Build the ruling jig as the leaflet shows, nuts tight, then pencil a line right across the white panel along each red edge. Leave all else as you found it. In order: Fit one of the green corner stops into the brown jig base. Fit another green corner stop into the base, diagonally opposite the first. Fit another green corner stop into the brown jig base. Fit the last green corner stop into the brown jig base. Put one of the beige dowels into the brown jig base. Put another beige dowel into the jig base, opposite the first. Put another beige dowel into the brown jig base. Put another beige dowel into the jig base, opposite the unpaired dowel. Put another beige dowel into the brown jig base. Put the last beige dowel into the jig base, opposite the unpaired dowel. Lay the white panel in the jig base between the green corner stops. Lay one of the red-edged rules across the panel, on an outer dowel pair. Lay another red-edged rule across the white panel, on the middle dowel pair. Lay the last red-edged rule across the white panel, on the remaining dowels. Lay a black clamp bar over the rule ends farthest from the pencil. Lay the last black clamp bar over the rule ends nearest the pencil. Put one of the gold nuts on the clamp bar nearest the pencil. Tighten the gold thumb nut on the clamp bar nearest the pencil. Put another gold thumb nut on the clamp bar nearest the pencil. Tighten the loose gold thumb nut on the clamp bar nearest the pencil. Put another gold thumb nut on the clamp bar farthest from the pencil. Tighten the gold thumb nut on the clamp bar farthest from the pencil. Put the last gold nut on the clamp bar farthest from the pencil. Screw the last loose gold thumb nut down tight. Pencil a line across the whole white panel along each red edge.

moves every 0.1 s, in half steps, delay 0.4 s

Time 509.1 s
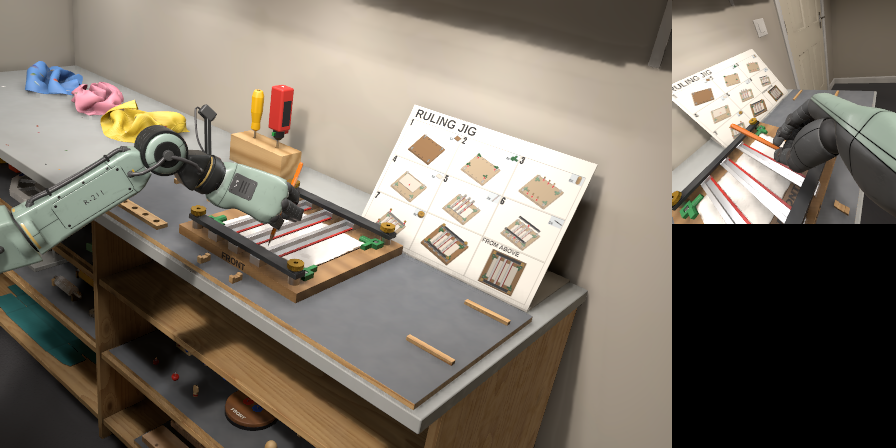C525 R489626537529563572592501461001t519545648i531565649m508566649r487551567e376626463

R476512490473462493500
R475514492475462492500
R473516491476462490500
R473518491477462486500
R471518491479460485500
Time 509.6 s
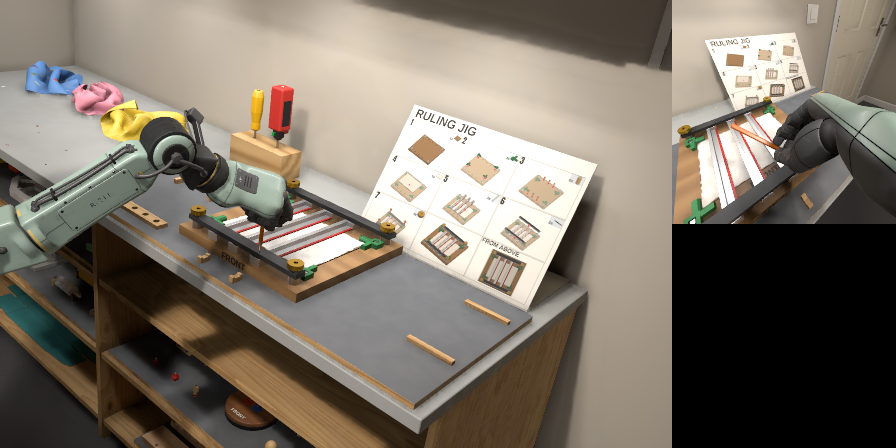C525 R482630534506580559600494498001t519545648i531565649m508566649r487551567e378626463

R471520491479460485500
R471522491480462483500
R471528491482462481500
R471534491484464480500
R477550492489472485500
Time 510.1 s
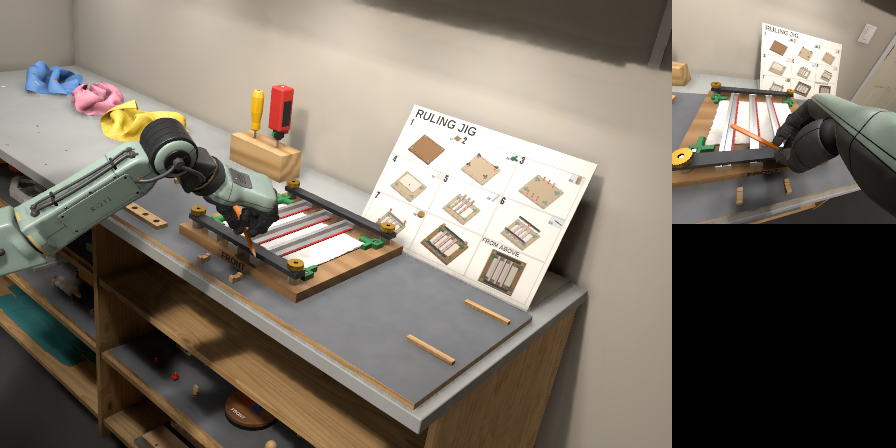C525 R474635531498592540592486536001t519545648i531565649m508566649r487551567e378626463

R484562496494484490500
R494544499499492496500
R498516500
hold
hold
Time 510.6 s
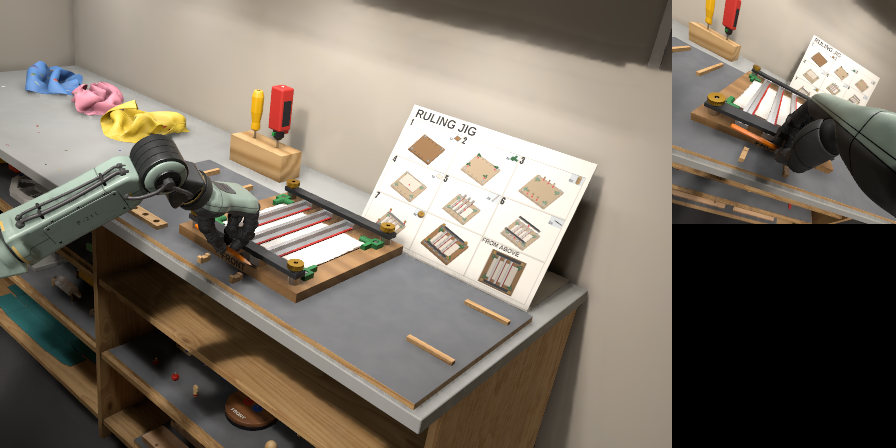C525 R467644528504597525572480566001t519545648i531565649m508566649r487551567e372626460

R502506500
R502510500498500500500
R502510500
R500508500
hold
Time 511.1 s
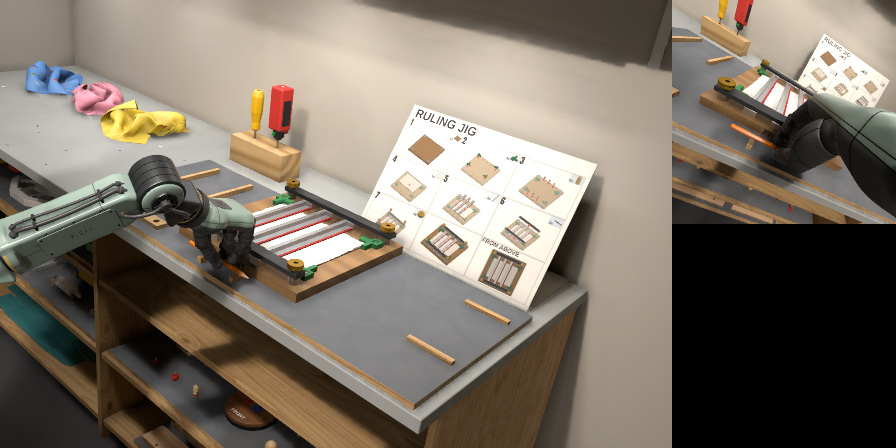C525 R466650527505597524570479569001t519545648i531565649m508566649r487551567e369626459

R500502500
hold
R500502500
Rt502517494i498493497m500492496
Rt500506498i499498499m500497499
Rt500499500i500501500m499500500
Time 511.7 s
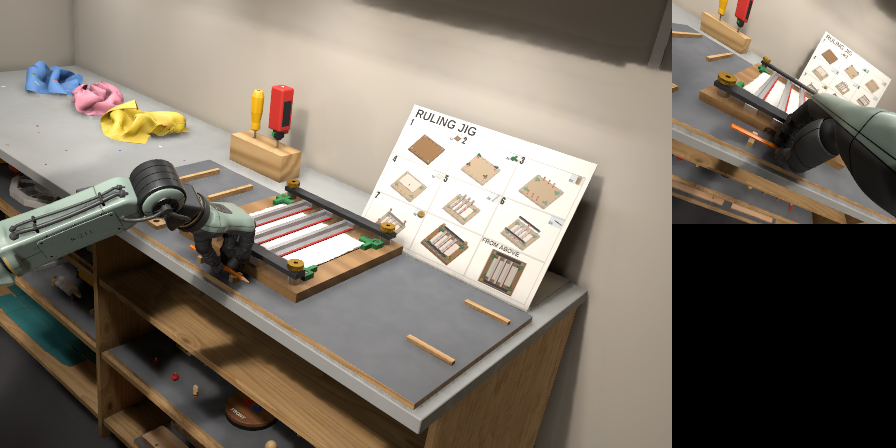C525 R466652527505597524569480569001t519545648i531565649m508566649r487551567e369626459

Rm499500500
Rt500499500m500501500
Ri500501500
Rt500498500i500503500m500503500
Rt501495500i500507500m500506500r500499503
Rt501495500m500507500r500498507
Rm501508500r500498509
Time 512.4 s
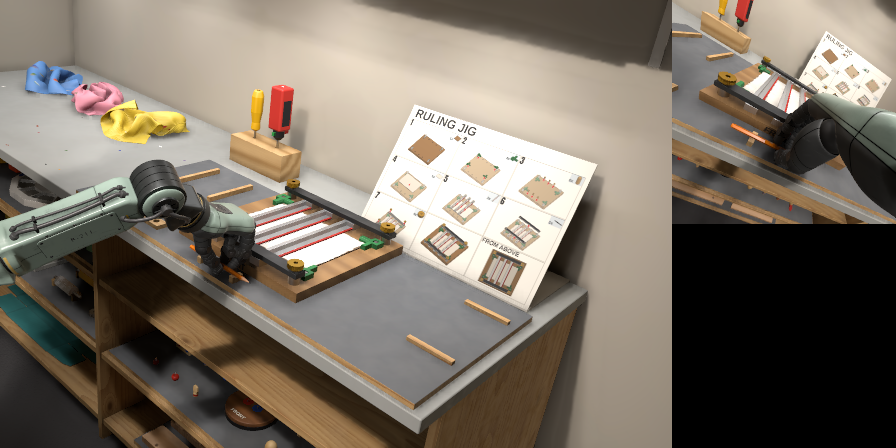C525 R466652527505597523569480569005t519543648i531567650m507568650r487551567e369626459

Rm501509501r500498507
Rt500498501m501509502r500499505
Rm501509503r500500503
R503498503i499500500m501510503
Rm501510503
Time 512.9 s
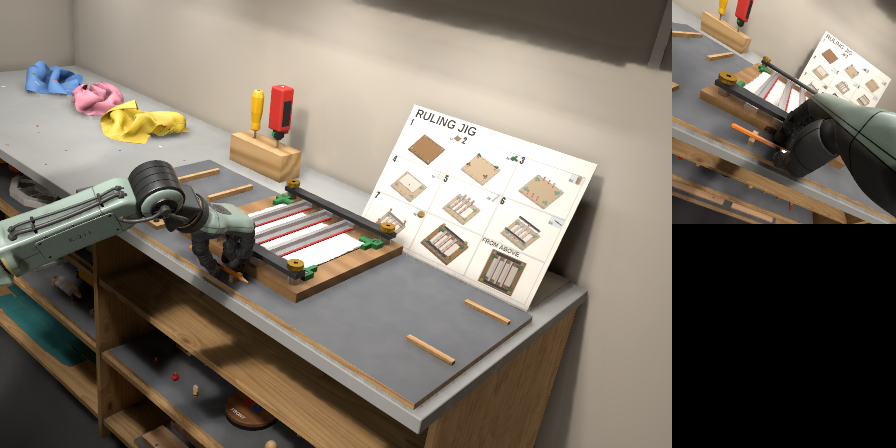C525 R466652527505597524570480569014t520539648i531574650m508571647r487549575e369626459

R503498505m501510503
R503494505
R503486505m501510503
R503474505499500498500t500501500m500509503
R501460504492500492500
R499448504485500486500
R495462505480500481500m500500501
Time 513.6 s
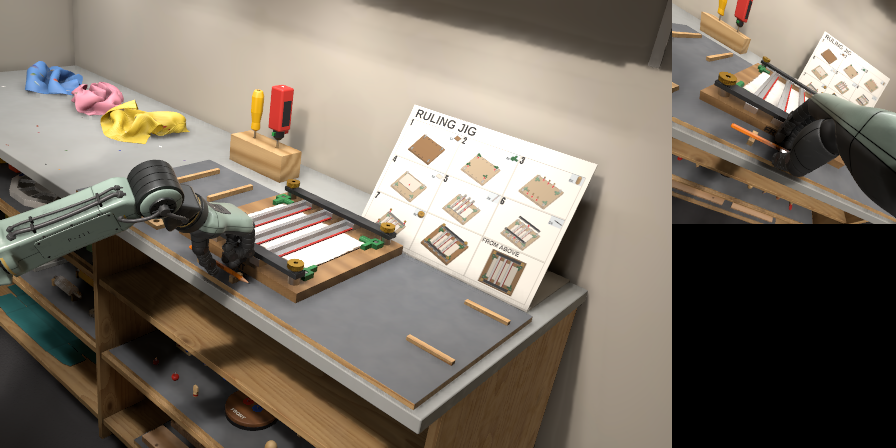C525 R466652527505597524570479569018t519537649i530574650m508574649r487549579e368626458

R493482504481500479500m500493498
R496494501487500484500m500492498
hold
R500500500
hold
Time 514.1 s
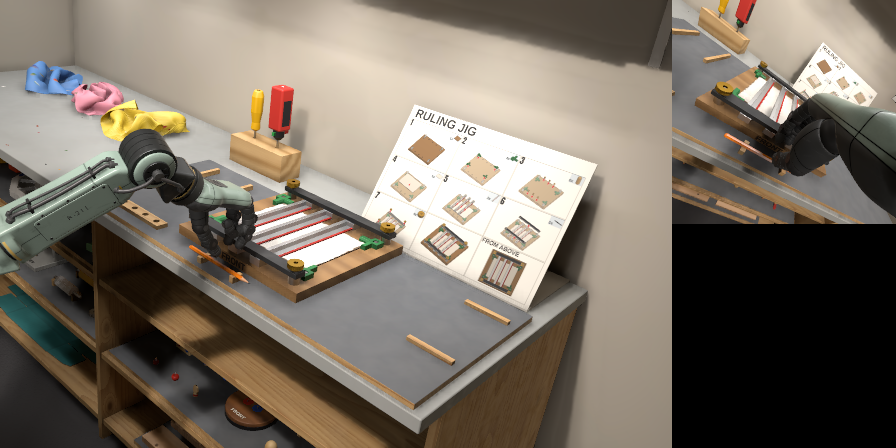C525 R466642527515598514568479570021t520538649i530574650m508583652r487549579e369626459

R500504500t500502500i500499500m500498500
R498522500t500503499m500498499
R498542500500502502500t501508498i500497499m500496498r500500498
R498544500t500501500i500501500m500499500r500500501
R500536500t500498501i500500501r500500501
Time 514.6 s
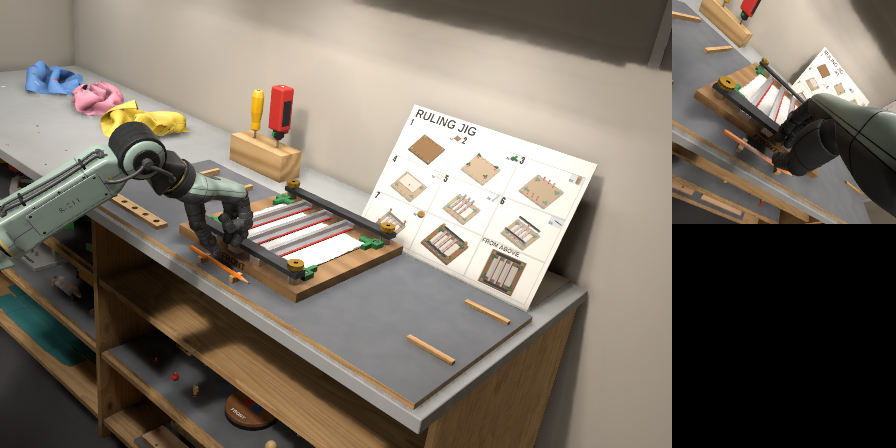C525 R466642527522597509567479571017t520538649i530574650m508575650r487549579e368626458

R500528500i500500501
R500520500
hold
hold
hold
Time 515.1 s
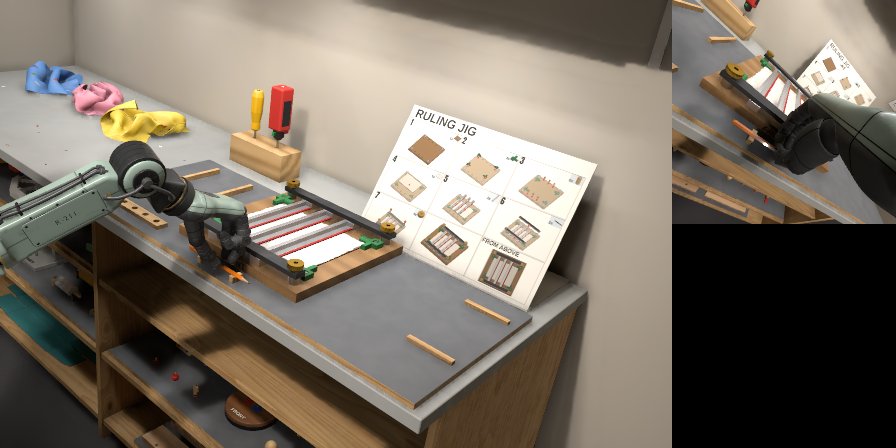C525 R465650527521597508567479571012t520542648i530573650m508572650r487549580e365626457

Rt500503500i500496500m500496500
Rt500505500i500494500m500495500
Rt500505500i500494500m500494500
R500506500t500505500i500494500m500494500
R500506500t500503499i500497499m499498499
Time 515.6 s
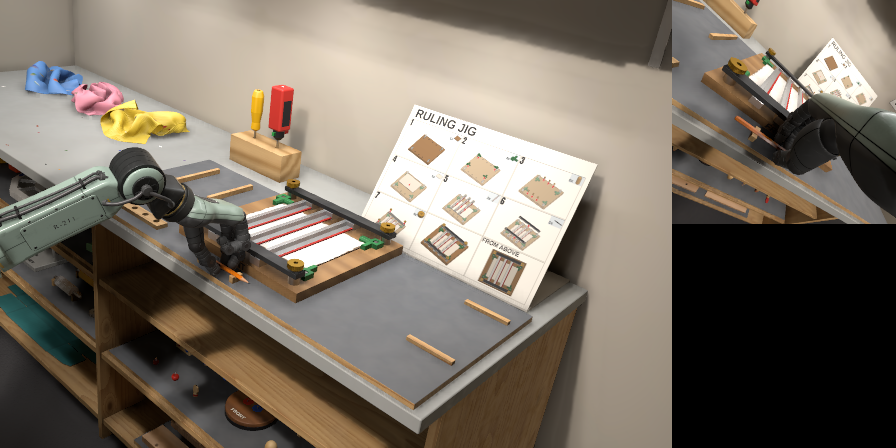C525 R465652527521597508567479571012t520541649i530572650m508572650r487549580e365626456

Rt501509496i499495497m499496497r500500497
Rt502515494i498493496m499494495r500500496
Ri498492497m500493496
Rr500500497
Rr500500497
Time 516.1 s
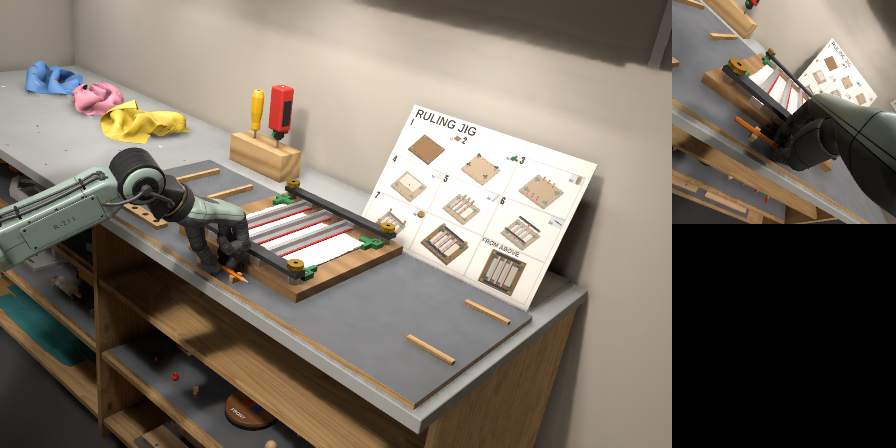C525 R465652527521597508567479571004t519544649i531567651m508568651r487549580e365626456

Rm499493497r500500497
Rr500500497
Rr500501497
R500500500t503520493i498489496m499490496r500501497
R500496500t503522492i498488495m499488495r500501497
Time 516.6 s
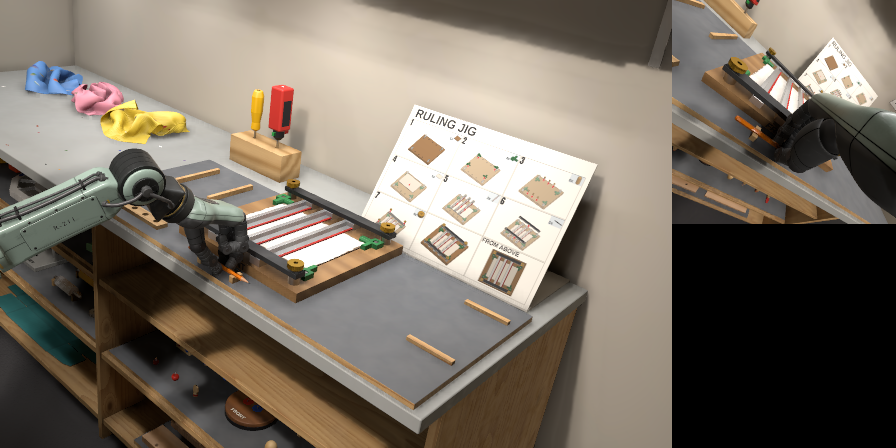C525 R465653527521597508567479571002t519546648i530567650m509568649r487549574e365626456

R500486500t503522491i498487495
R500474500t503522491m499488494r500501498
R506468501503508503500r500502499
R516466504509520513500
R525462508514528520500
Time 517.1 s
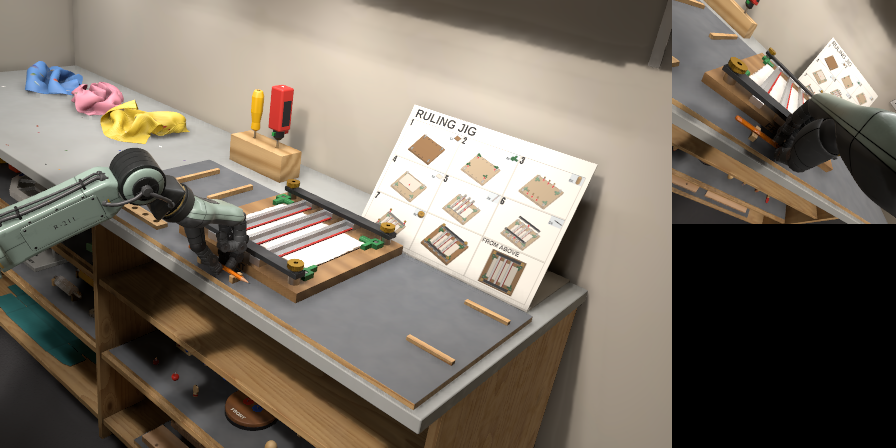C525 R465652527521597508567479571001t519547648i531566650m508567650r487550569e365626456

R531462510517532523500
R531464508521536524500
R529468507521536522500
R527472507524536518500
R527474507525536516500
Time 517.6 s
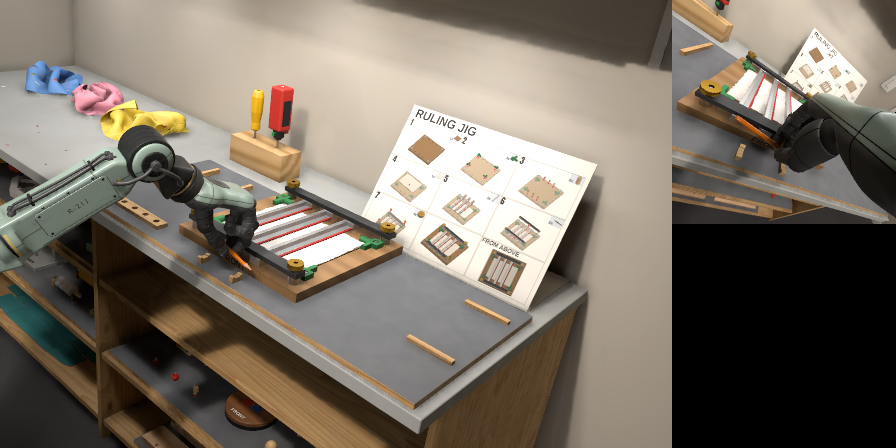C525 R469643529513598514580482557001t519547648i531566650m508567650r487552568e370626460

R528474505525536515500
R528476505528536513500
R525478506529536509500
R525480508529536507500
R523480508530536505500
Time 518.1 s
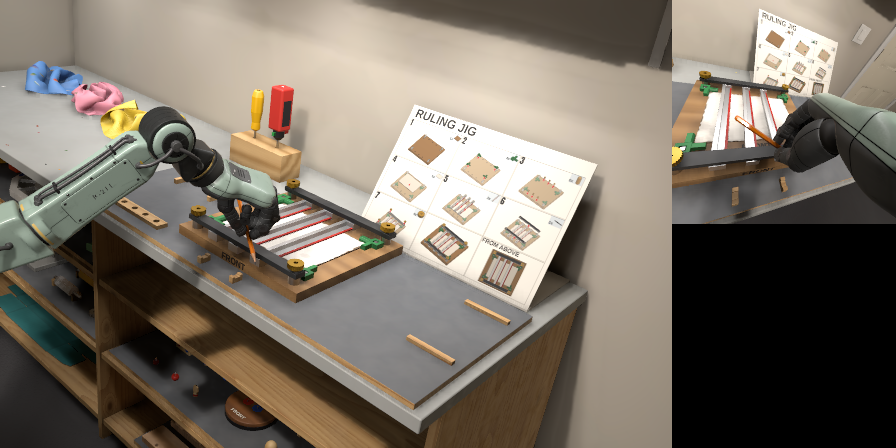C525 R475635531502595531596489527001t519547648i531566650m508567650r487552568e380626465

R523482508530536503500
R523484508531536501500
R523488508532536498500
R520494509532538496500
R520498509530538495500
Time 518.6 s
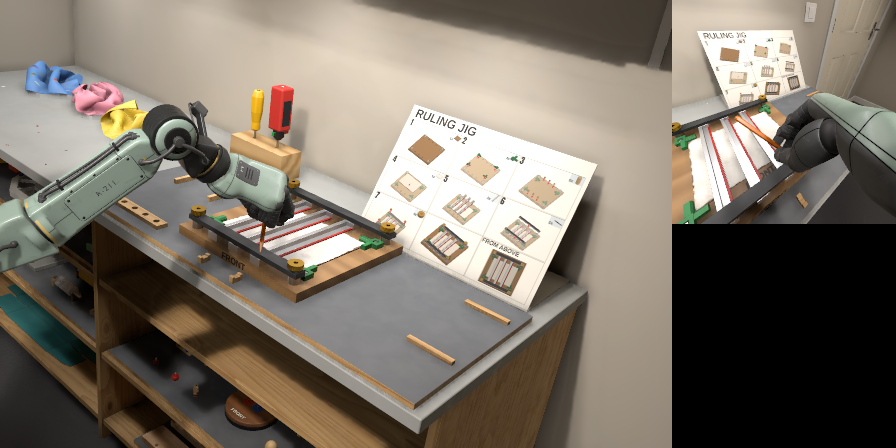C525 R484628534510582557599497487001t519547648i531566650m508567650r487552568e381625465

R520502509529536493500
R520512509530536489500
R518516511528534488500
R514518510521528489500
R511514507515520491500
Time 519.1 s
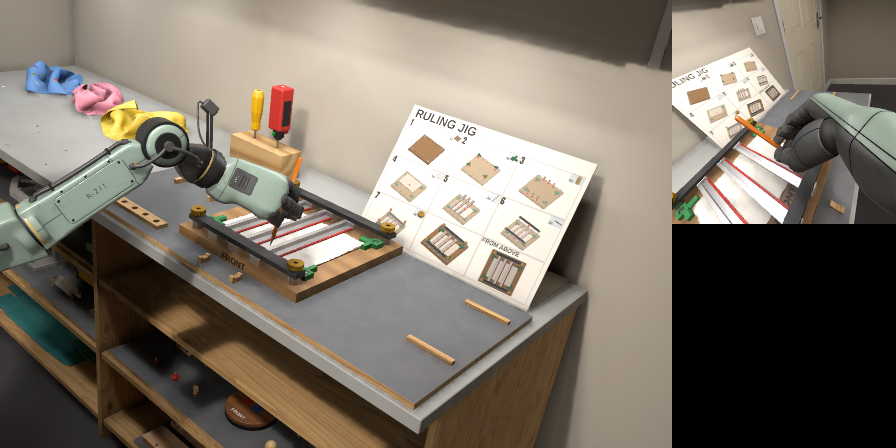C525 R491625537535562570589503454001t519547648i531566650m508567650r487552568e377626464

R505506503507510496500
hold
hold
R495512495t504522491i496487494
R491524494
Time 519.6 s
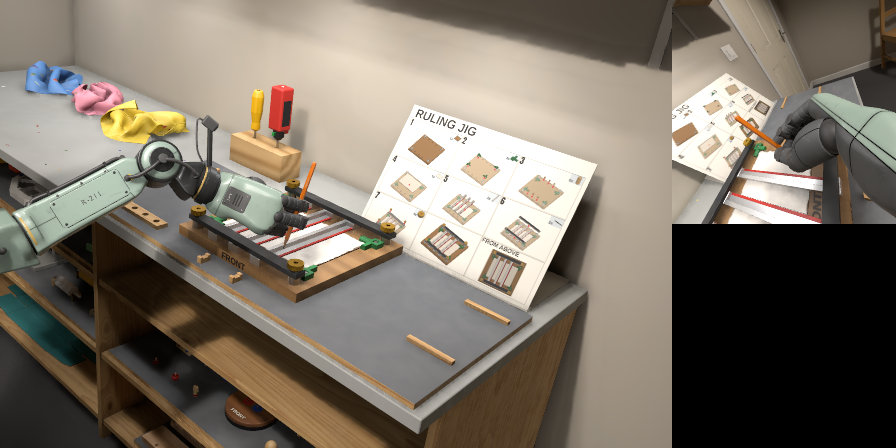C525 R496628539557545569575506435001t519547648i531566650m508567650r487552568e375626464

R491524496
R496514501
R499510506
R502508509
R505506512
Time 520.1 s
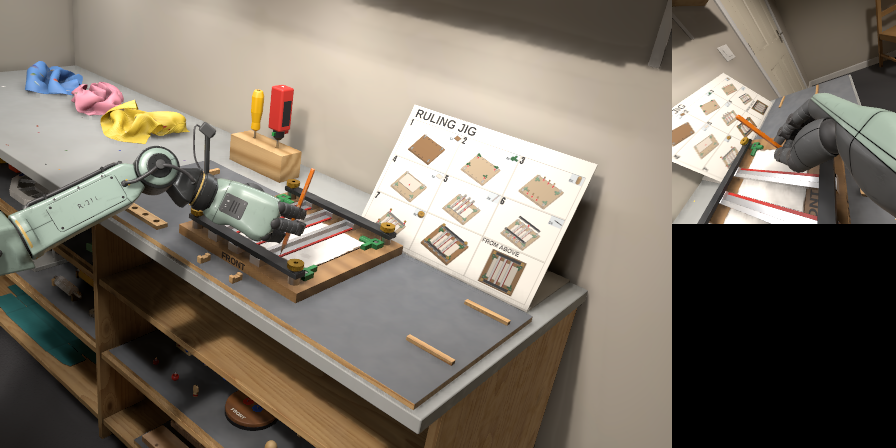C525 R495631538558544569575507434001t519547648i530567650m508567650r487552568e374626463

R507502514
R505500512501500502500
R504502509
R504500507500500500500
R506500508
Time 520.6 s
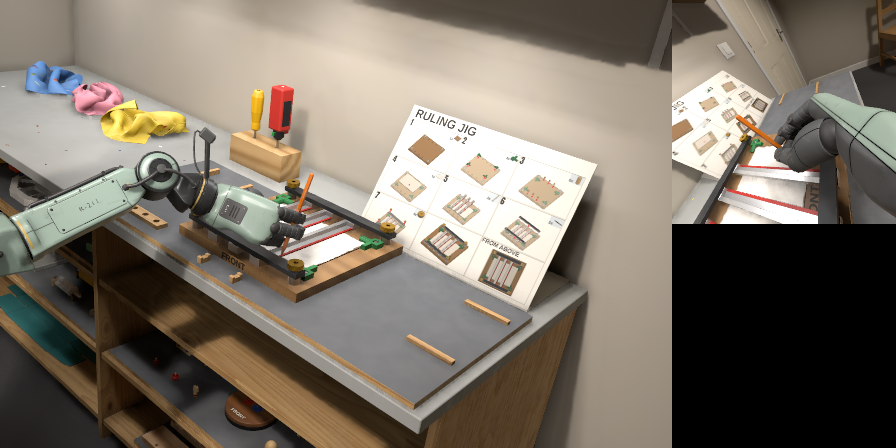C525 R495634540558544569575506434001t519547648i529567650m508567650r487552568e374626464

R506500510
R506500510
R508500510
R510502511
R509502513
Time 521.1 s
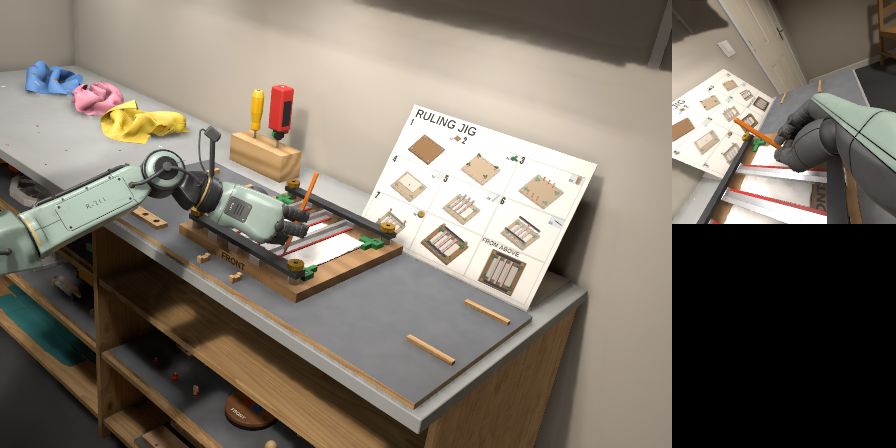C525 R497634543557544569574507434001t519547648i529566650m508567650r487552568e376626466

R509500513
R511500515
R513500516
R515500516
R516500518
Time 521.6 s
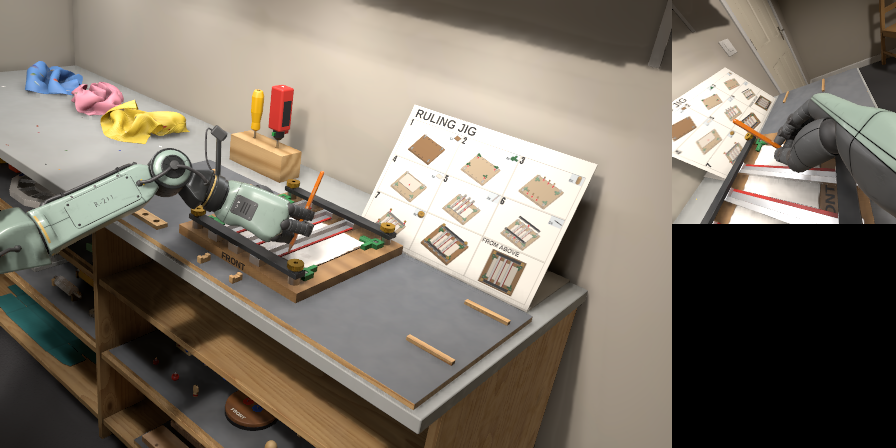C525 R499634546557544569575507434001t519547648i529566650m508567650r487552568e379625468

R517500521
R517502521
R519500521
R519502521
R521500524
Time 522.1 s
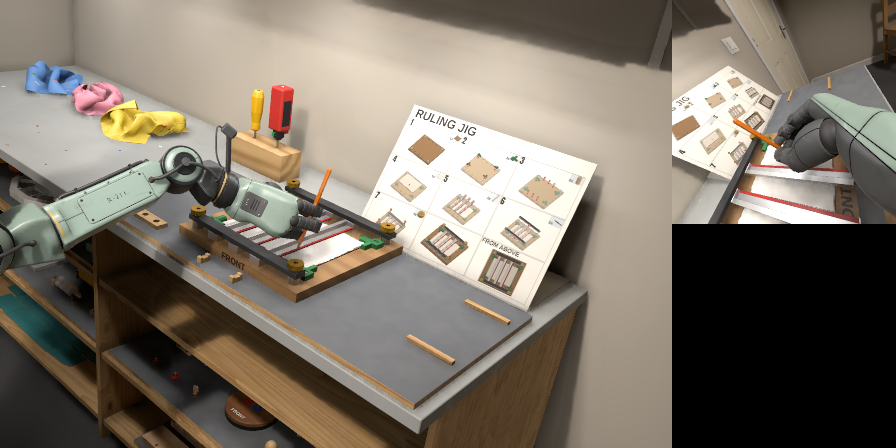C525 R503634550557544569575507434001t519547648i529566649m508567650r487552568e383624472

R520502526t503522492i499488496m499488494
R522500526
R524502527
R524500529
R524500529
